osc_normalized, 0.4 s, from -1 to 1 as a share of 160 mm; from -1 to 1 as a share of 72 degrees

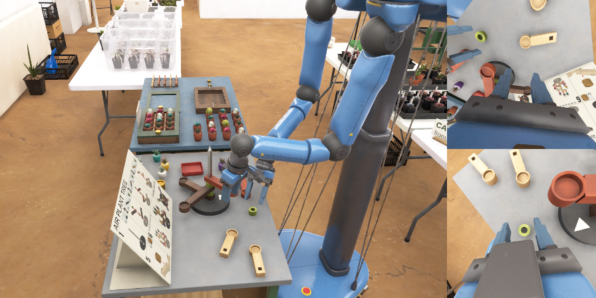R 371 95 77, 36 51 -78, 82 -58 0, 51. L 489 189 191, 12 -13 -98, 74 68 0, 42. Base. Camera 687 1136 989, -15 -83 -53, -99 16 2

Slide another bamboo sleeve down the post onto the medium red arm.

[0.001, 0.002, -0.039, -0.001, -0.001, 0.005, -0.09, 0.000, 0.000, 0.000, 0.000, 0.000, 0.000, 0.11, 0.000, 0.000, 0.000]
